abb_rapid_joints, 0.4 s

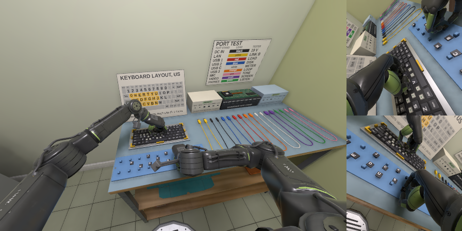R joints 53 36 -76 136 24 -105 85, 368 -91 7, 1 0 -100, 100 -3 1, 8, tips 18 30 106, 18 63 108, 7 44 74, -10 40 66, -21 39 60. L joints 71 11 -71 58 95 -69 -53, 552 -25 8, -1 1 -100, 1 100 1, 4, tips 18 -33 107, 19 -59 108, 6 -45 63, -10 -42 56, -22 -42 51. Torso joints 363. Base. Camera 107 -18 516, 75 -16 -64, -20 -98 0
T_ROB_R: MoveAbsJ [53.0,35.6,-75.7,136.1,24.0,-104.7,84.5], vmax, fine, tool0;
T_ROB_R: g_MoveTo 7.9;
T_ROB_R: Set_thumb [17.8,30.2,106.5];
T_ROB_R: Set_index [17.8,62.7,107.8];
T_ROB_R: Set_middle [6.6,43.5,74.5];
T_ROB_R: Set_ring [-9.9,40.1,66.0];
T_ROB_R: Set_little [-21.4,39.0,59.7];
T_ROB_L: MoveAbsJ [71.1,11.3,-70.5,57.7,94.8,-69.2,-52.7], vmax, fine, tool0;
T_ROB_L: g_MoveTo 4.1;
T_ROB_L: Set_thumb [17.7,-32.7,106.7];
T_ROB_L: Set_index [18.7,-58.8,108.2];
T_ROB_L: Set_middle [6.5,-44.8,62.9];
T_ROB_L: Set_ring [-10.2,-42.3,56.0];
T_ROB_L: Set_little [-21.6,-41.8,51.1];
Set_torso [363.0];
Set_base [0.0,0.0,0.0];

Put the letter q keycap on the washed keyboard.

T_ROB_R: MoveAbsJ [53.8,35.9,-76.8,136.1,24.2,-104.2,85.3], vmax, fine, tool0;
T_ROB_R: g_MoveTo 2.3;
T_ROB_R: Set_thumb [17.9,33.8,106.4];
T_ROB_R: Set_index [18.2,61.1,107.6];
T_ROB_R: Set_middle [6.1,43.6,74.4];
T_ROB_R: Set_ring [-9.7,40.1,66.2];
T_ROB_R: Set_little [-20.8,39.1,59.8];
T_ROB_L: MoveAbsJ [71.1,11.3,-70.5,57.6,94.8,-69.3,-52.7], vmax, fine, tool0;
T_ROB_L: g_MoveTo 13.6;
T_ROB_L: Set_thumb [17.6,-25.9,107.8];
T_ROB_L: Set_index [18.0,-66.5,108.1];
T_ROB_L: Set_middle [6.5,-44.2,66.2];
T_ROB_L: Set_ring [-10.1,-41.4,57.7];
T_ROB_L: Set_little [-21.3,-40.5,53.2];
Set_base [-0.1,-0.2,0.0];
